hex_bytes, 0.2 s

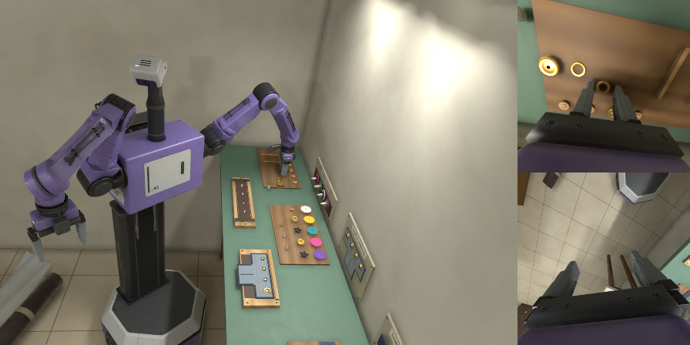R -413 763 720, 0 100 0, 72 0 69, 94. L 257 1067 1651, 0 100 0, -10 0 99, 35. Base. Camera 1099, 7 55 83, 99 -12 0

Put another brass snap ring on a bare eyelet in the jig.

8008008008008008000007FD8078498008008009F8800800800
